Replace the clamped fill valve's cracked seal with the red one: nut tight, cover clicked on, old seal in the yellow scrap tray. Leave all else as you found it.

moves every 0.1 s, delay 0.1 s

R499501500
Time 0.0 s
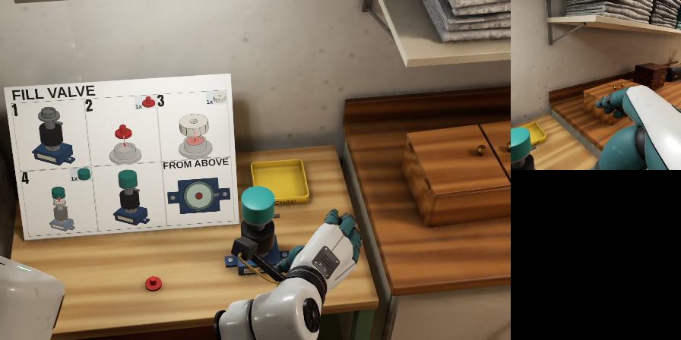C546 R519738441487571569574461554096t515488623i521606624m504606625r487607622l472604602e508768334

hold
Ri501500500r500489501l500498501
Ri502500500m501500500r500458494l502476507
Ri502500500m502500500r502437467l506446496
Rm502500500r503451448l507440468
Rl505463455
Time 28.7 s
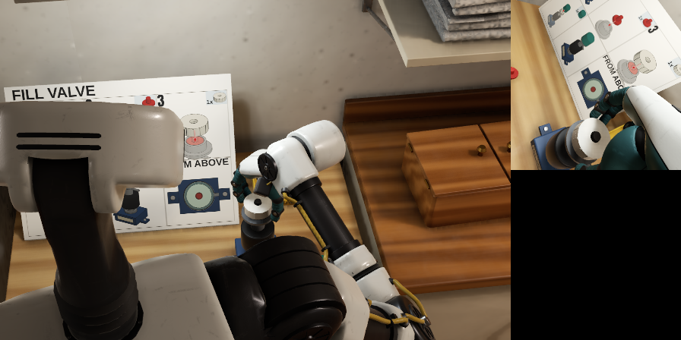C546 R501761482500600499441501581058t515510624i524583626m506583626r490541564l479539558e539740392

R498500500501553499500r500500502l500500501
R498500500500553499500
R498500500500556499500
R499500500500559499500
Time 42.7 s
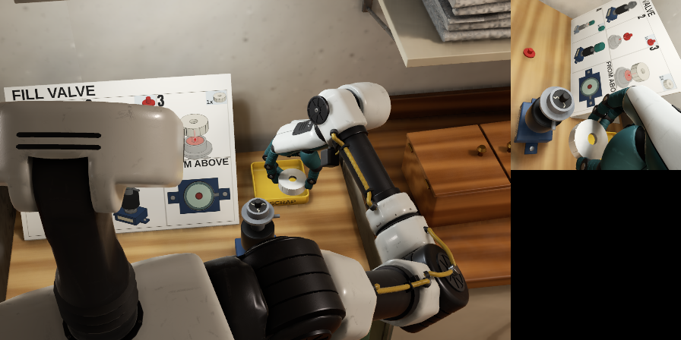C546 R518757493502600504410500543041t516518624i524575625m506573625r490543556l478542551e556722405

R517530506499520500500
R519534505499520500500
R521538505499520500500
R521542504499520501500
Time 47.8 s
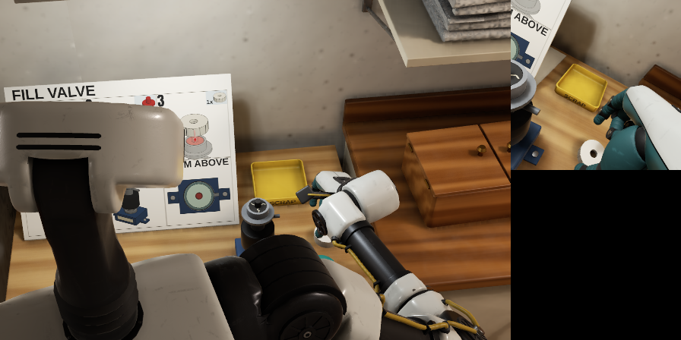C546 R527775489475596510495489599032t515513625i515576625m506544575r490540566l479539560e563727381

R488482488501516510500t500509500i500494500
R489482488501516510500t500501499i500495499
R489482488501516510500t501512497i502482496m500500498r500501498l500501498
R488483488501516510500t500504499i500496499m500500499r499500500l500500499
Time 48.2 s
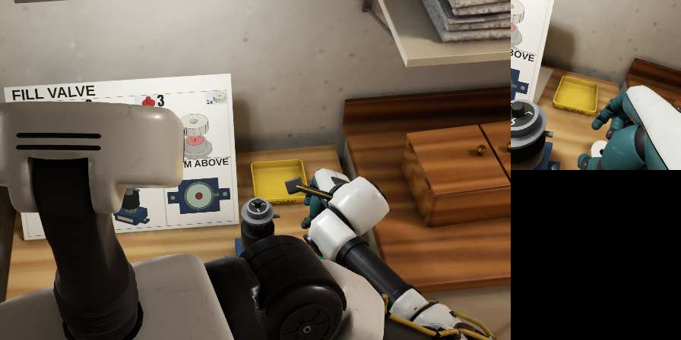C546 R522767484465592518519488597020t515521624i515568625m506544574r490540566l479539560e566725376

R488483488501516510500t501517496i502487496m500500498r500500498l500500498
R488483488501516510500t499498501i499508502m500500501r500500501l500500501
R488483488501516510500t500503500i500498500m501500500r500501500l501500500
R488483488501516510500t499492502i498510502m500500501r500500501l500500501
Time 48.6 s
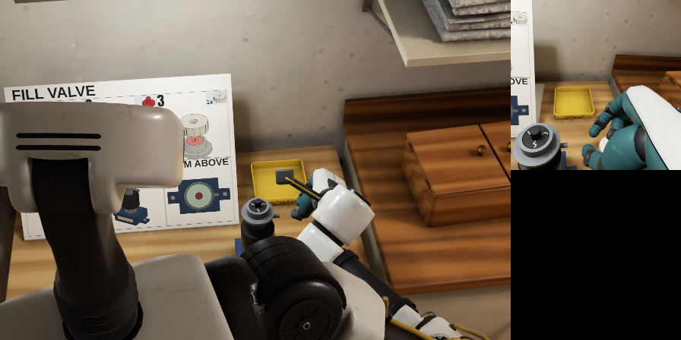C546 R517760480458586529542490590007t515531623i516562624m506544573r490540565l479539559e564727371

R488483488501516510500i499506501m500500501
R488483488501516510500
R487483488501516510500
R488484489501515509500
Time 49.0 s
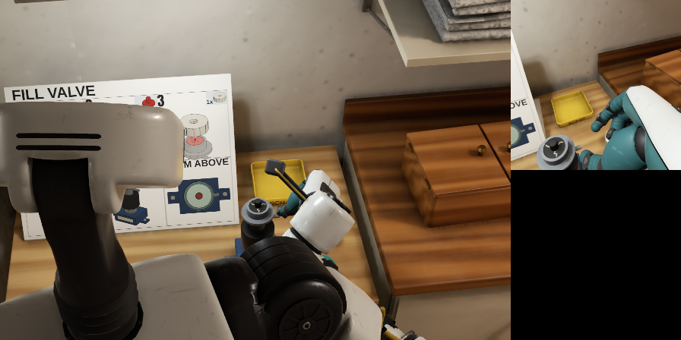C546 R513752475454579541562496578016t515525624i515568625m506544574r490540566l479539559e555735366

R492490493500509506500
R496497497
hold
hold
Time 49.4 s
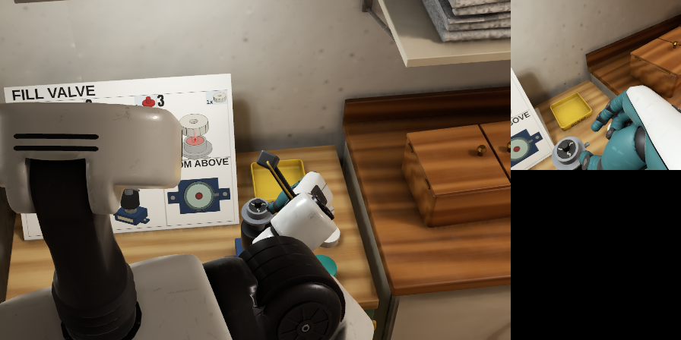C546 R510748473453575546571501571016t515525624i515568625m506544574r490540566l479539559e549739365

hold
hold
R498501501
hold
R498501500
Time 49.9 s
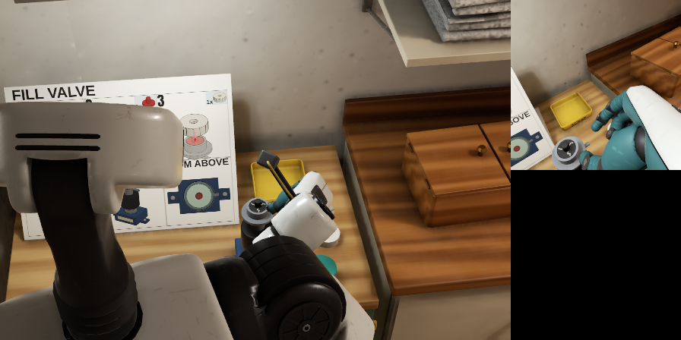C546 R510748473453575546571501571016t515525624i515568625m506544574r490540566l479539559e548740365

hold
hold
hold
R493508506t500501500i500499500
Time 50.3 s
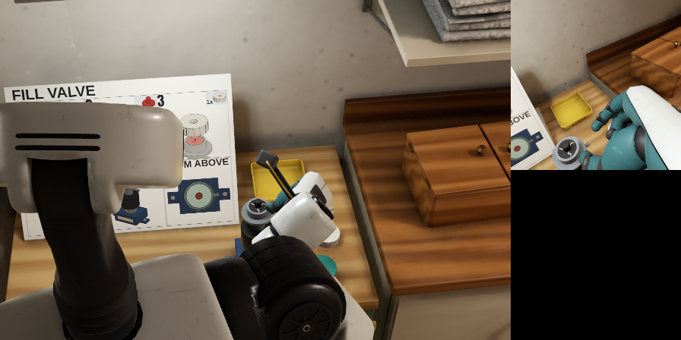C546 R510748473453575546571501571016t515525624i515568625m506544574r490540566l479539559e548740365

R487516512t501506499i501495499m500500498r500500499l500500499
R482521516t500501500i500499500m499500500r499500500l501500500
R481521516501501499500t500504499i500496499m500500499r500500499l500500499
R484519514t500499501i499501501m500500501r500500501l500500501
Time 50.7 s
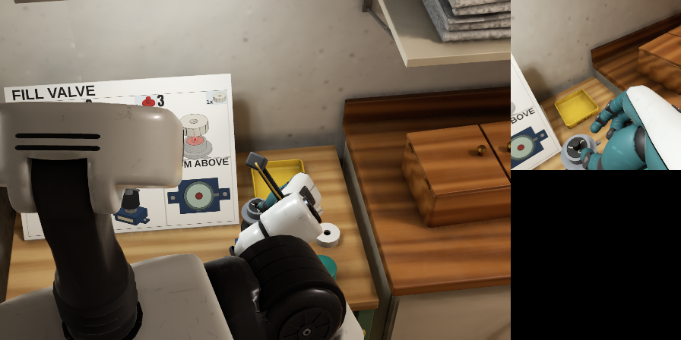C546 R504755479454575546571500571012t515528623i516565625m506544574r490540565l479539559e531748366

R488517510t500503500i500497500m500500499r500500499l500500499
R493511505t500500501i500500501m500500501r500500501l500500501
Rt500503499i500496499m499500500r500501500l501500500
Rt500499500i500501500m500500501r500500501
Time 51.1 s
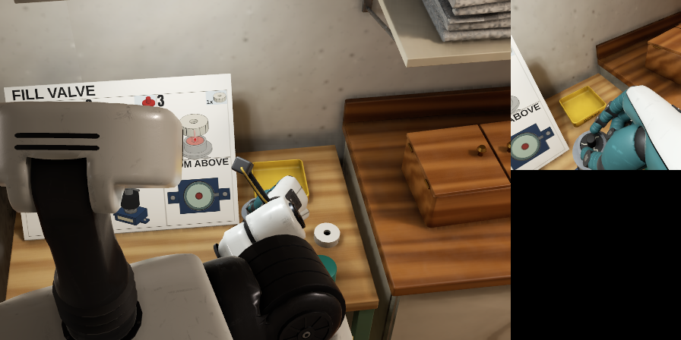C546 R501759482454575547571500570009t515530624i515564625m506543574r490540566l479539559e524750367

Rt500503500i500496500
Rt500502501
Ri500496500
Rt500504500i501495500
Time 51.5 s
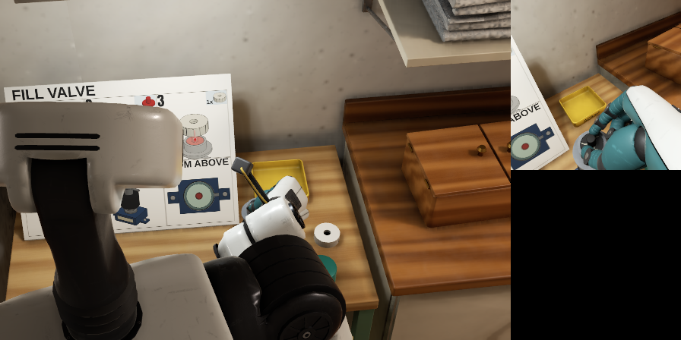C546 R501759482454575547571500570005t515532624i516560625m506543574r490540566l479539559e524750367

Rt500505500
Ri501495500
Rt500501499i500497499
Rt500505498i500493497m500500498r500500498l500500499
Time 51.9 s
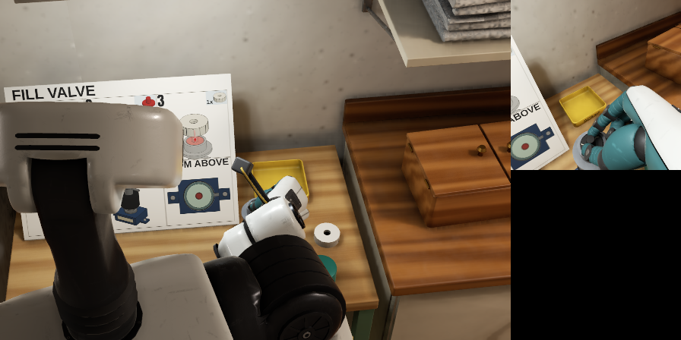C546 R501759482454575547571500570002t515534625i516558626m506543574r490540566l479539559e524750367

R499501500t500508497i501491496m500500497r500500497l500500497
Rm500500497r500500497
Ri501492498m500500497r500500497l501500497
Rt501508498m500500497r500500497
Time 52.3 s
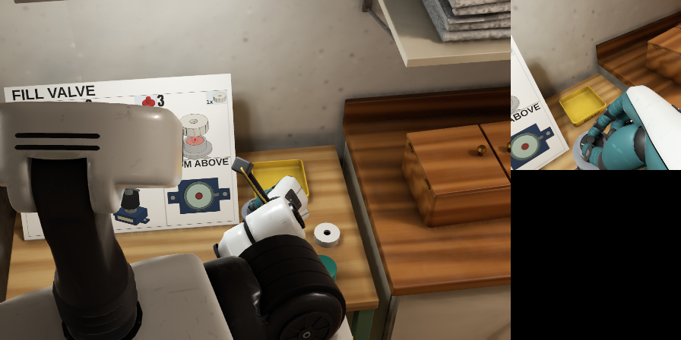C546 R501760482454575547571500570001t515535624i516557625m506544571r490540563l479539556e524750367

Rm500500497r500500497l501501498
Rm500500497r500500497l500500498
hold
R499499500m500500497r500501497l500500498
R499494500
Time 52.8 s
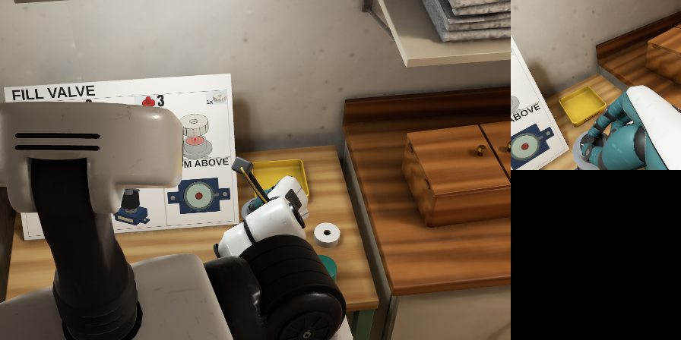C546 R501759482454575547571500570001t515535624i516557626m506544567r490540559l479539553e524750367

R500488501500499500500m500500497l500501499
R502489511499496498500
R506494522498493497500m500501498r499501499l500501499
R510503536497490496500
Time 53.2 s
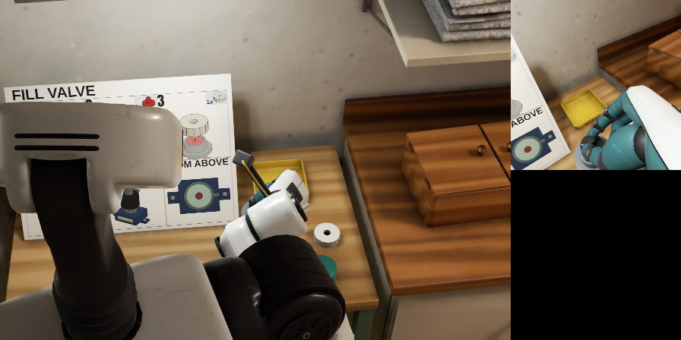C546 R502756485453576545569499573001t515535624i516557626m507544564r490541557l479540552e529748374

R513509544497488496500
R514511548498488495500r500502499l500501499
R514512548498488495500
R514513548498489495500
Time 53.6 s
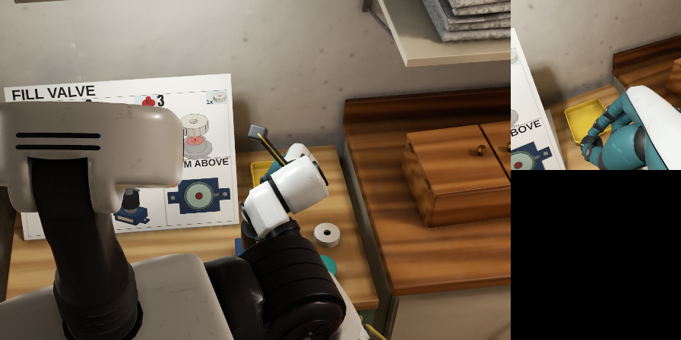C546 R508759502452581534556499583002t515535624i516557626m507545563r490542556l478542551e535742391

R514515548498488495500
R512519545498488495500
R511525541498487494500
R508535530498487494500
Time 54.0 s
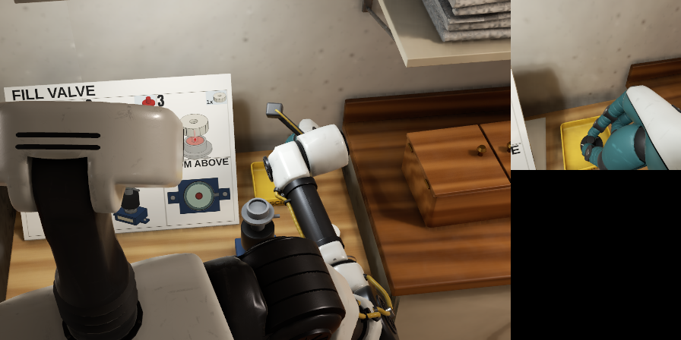C546 R514766520452585522541499591002t515535624i516557626m507545563r490543556l478542550e531735409

R504541518498487494500
R500539507498490495500
R498531502499493497500
R498518499500497498500
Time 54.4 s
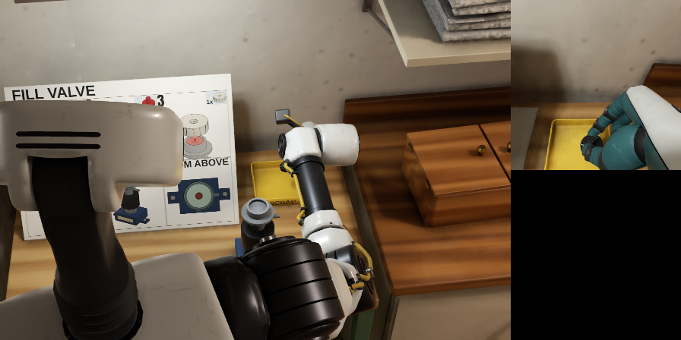C546 R516781527455589511525500597002t515535624i516557626m507545563r490543556l478542550e525731418

R499507499500499499500
hold
hold
hold
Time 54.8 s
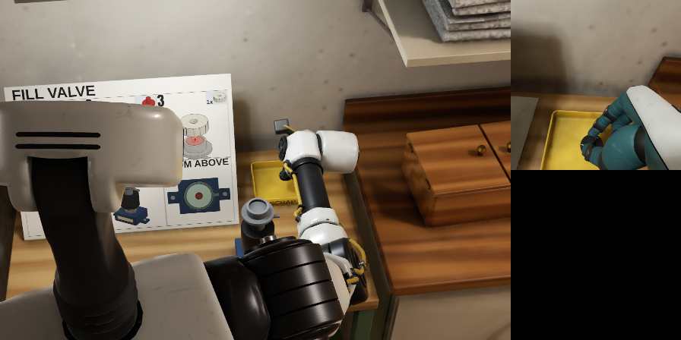C546 R516784527456589511524500597002t515535624i516557626m507545563r490543556l478542550e524730418

hold
hold
R500500498
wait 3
R500507500
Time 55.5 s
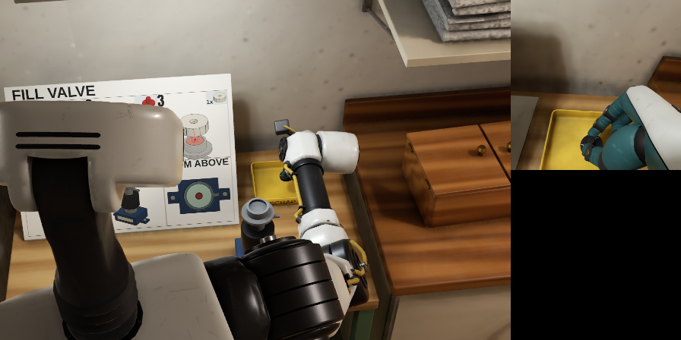C546 R516784527456589510524500597002t515535624i516557626m507545563r490543556l478542550e525731418

R500515501
R500521500
R500520500
R500517500
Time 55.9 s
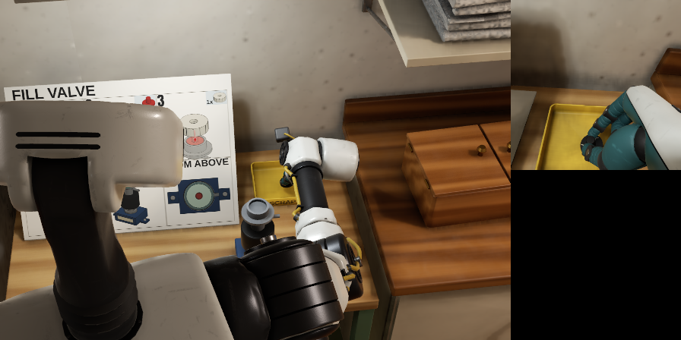C546 R516791527456589510523500597002t515535624i516557626m507545563r490543556l478542550e522729421

R500513500t501506498i501494498
R500507499t500502499i500498499
R500503499t500499500i500501500
Rt500497500i500503500
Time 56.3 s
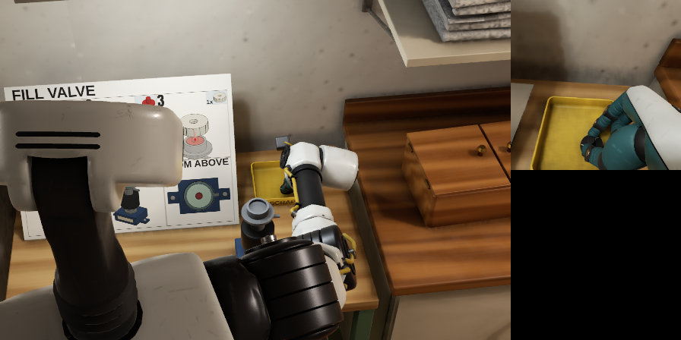C546 R517794527456589510524500597003t515534624i516558626m507545563r490543556l478542550e521728422

Rt500495500i499505500
Rt500491500i499510500m500498503r500498504l500498504
R499500499t500495500i499508500m500499504r500499504l500499503
Rm500499508r500498507l501498505
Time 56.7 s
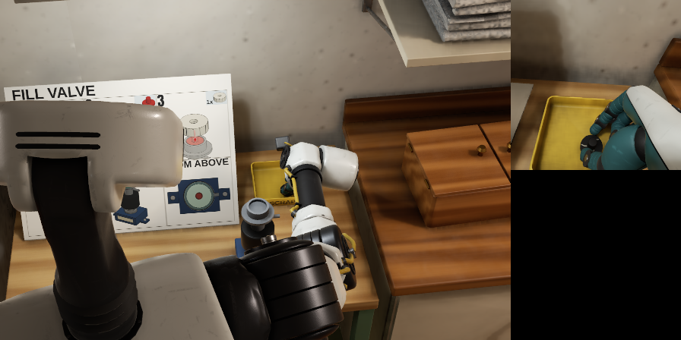C546 R517794527456589511524500597014t515526624i515567626m507544566r490541559l478540553e520728422

Ri500501500l501499503
Rm500501504r500500504
Rm500500502r500500502l500500502
Rm500500502r500500502
Rl500500502
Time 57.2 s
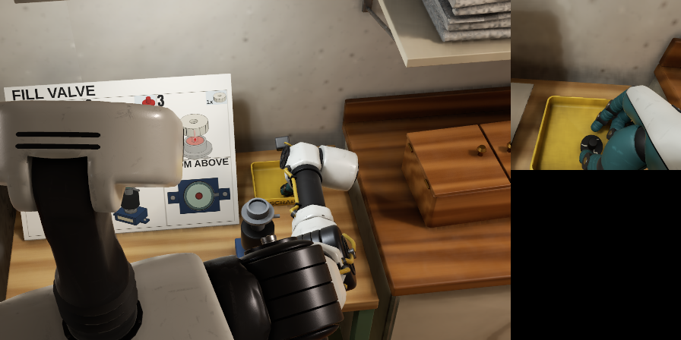C546 R516794527456589510524500597015t515526624i515568626m507543573r490540565l478539558e520728422

Rm499500502r500500501
Rr500500501l501500502
Rm500500501
R499495499
R499484499
R498474494
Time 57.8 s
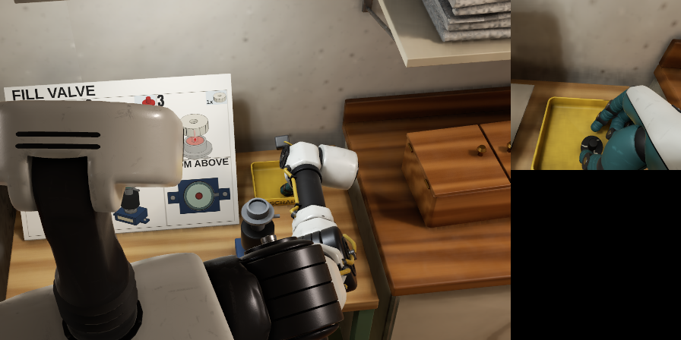C546 R516792527456589511524500597015t515526624i515568626m506543574r490540566l479539560e522729421

R495468484501500502500
R492467474501499503500
R489466466501499504500
R487465463500499504500
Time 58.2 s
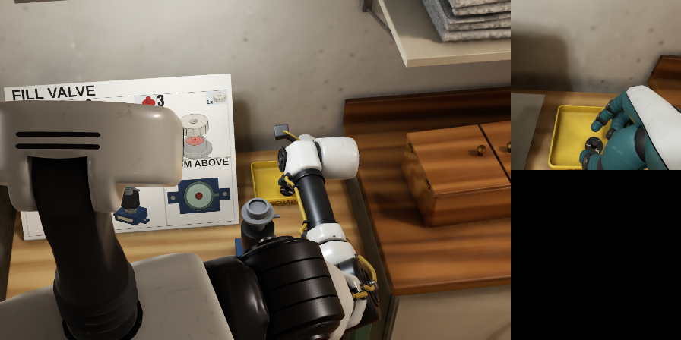C546 R514778519453588512523499597015t515526624i515568626m506543574r490540566l479539560e531736408

R486466461500499504500
R486466462500499504500
R486467462500499504500
R486466462501499504500
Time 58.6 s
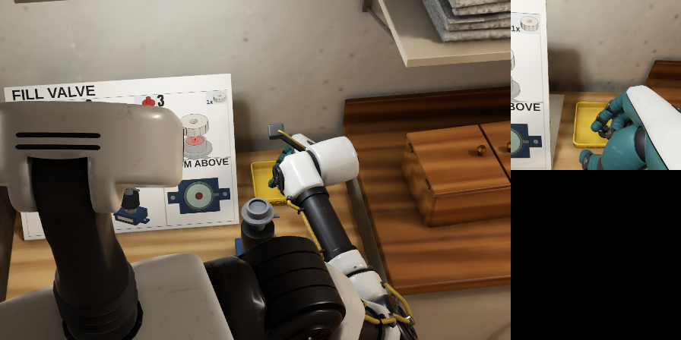C546 R508764503449585512523500597015t515526624i515568626m506543574r490540566l479539560e543737395

R486466462501498504500
R487468464500498504500
R489473469500499504500
R491481479
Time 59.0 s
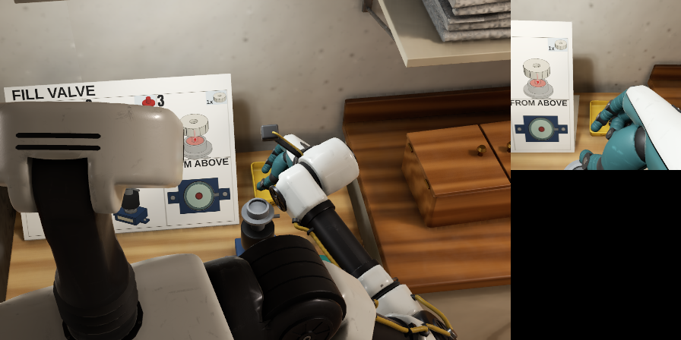C546 R503751489445583513522499598015t515526624i515568626m506543574r490540566l479539560e556732386

R495491489
hold
R499501500
hold
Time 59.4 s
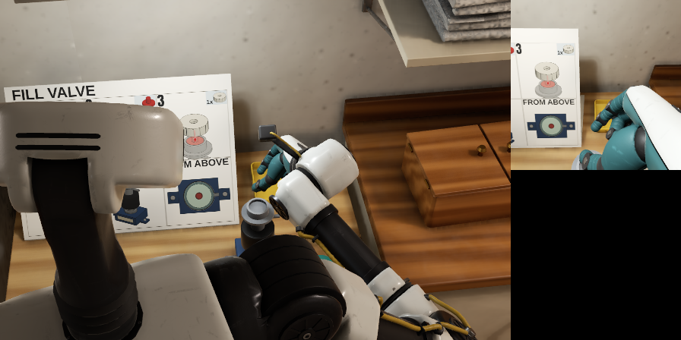C546 R501748486444582513522500598015t515526624i515568626m506543574r490540566l479539560e558730385

hold
hold
B500504500
B499515500
B498529500
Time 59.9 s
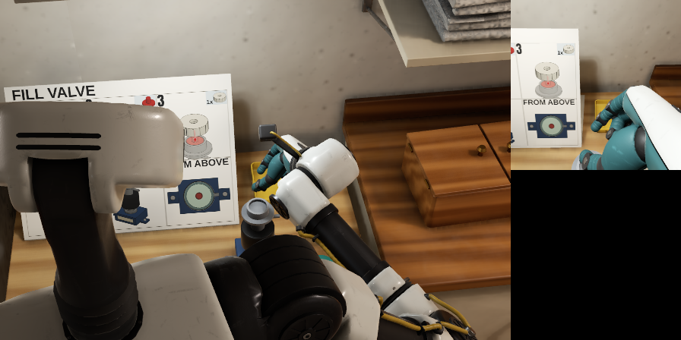C546 R501749486444582512522500598015t515526624i515568626m506543574r490540566l479539560e556730384

B497541500
B497548499
B497548499
B497541500
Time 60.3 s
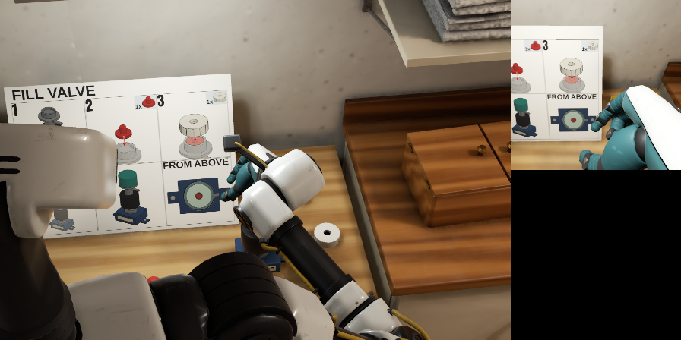C546 R483748478444582513522500598015t515526624i515568626m506543574r490540566l479539560e538730376

B498529500
B499514500
hold
hold
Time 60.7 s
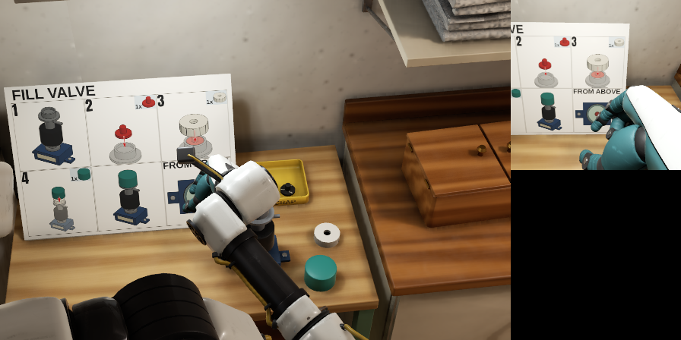C546 R471748475445582513522499598015t515526624i515568626m506543574r490540566l479539560e532729373

hold
hold
hold
hold
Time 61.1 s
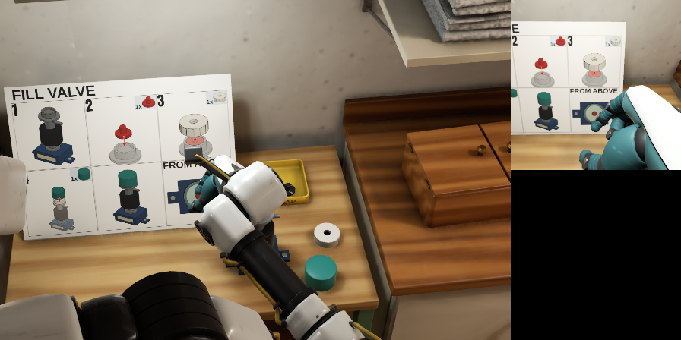C546 R474748474444582513522500598015t515526624i515568626m506543574r490540566l479539560e532729373

hold
hold
hold
hold
